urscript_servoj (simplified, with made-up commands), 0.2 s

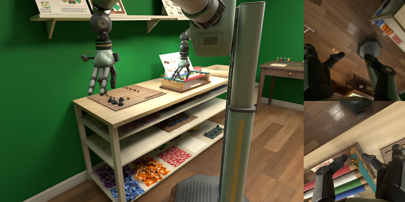R joints 71 109 -103 120 -59 -7 64, 233 -522 131, 1 6 -100, 83 55 4, 36, tips 0 -27 145, 23 93 137, 0 26 147, -23 94 136. L joints 132 66 -132 122 -79 12 -129, 424 367 300, 0 0 -100, 0 -100 0, 50, tips 0 35 145, 23 -98 133, 0 -33 147, -23 -99 133. Torso joints 849. Base. Camera 56 1038 503, 26 -90 -34, -96 -26 -5
right: servoj([1.2377, 1.9015, -1.7931, 2.1009, -1.0302, -0.1140, 1.1254])
right: rq_move(183)
right: set_thumb([0.000, -0.027, 0.145])
right: set_index([0.023, 0.093, 0.137])
right: set_middle([0.000, 0.026, 0.147])
right: set_ring([-0.023, 0.094, 0.136])
left: servoj([2.2996, 1.1562, -2.3114, 2.1253, -1.3805, 0.2013, -2.2585])
left: rq_move(154)
left: set_thumb([0.000, 0.035, 0.145])
left: set_index([0.023, -0.098, 0.133])
left: set_middle([0.000, -0.033, 0.147])
left: set_ring([-0.023, -0.099, 0.133])
set_torso([0.849])
set_base([0.000, 0.000, 0.0000])

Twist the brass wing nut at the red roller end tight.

right: servoj([1.2350, 1.8434, -1.7786, 2.1416, -1.0460, -0.1473, 1.2184])
right: rq_move(179)
right: set_thumb([0.000, -0.028, 0.145])
right: set_index([0.023, 0.101, 0.130])
right: set_middle([0.000, 0.026, 0.146])
right: set_ring([-0.023, 0.102, 0.130])
left: servoj([2.2973, 1.1530, -2.3114, 2.1218, -1.3785, 0.2020, -2.2591])
left: set_index([0.023, -0.102, 0.129])
left: set_ring([-0.023, -0.102, 0.129])
set_base([0.000, 0.000, 0.0004])
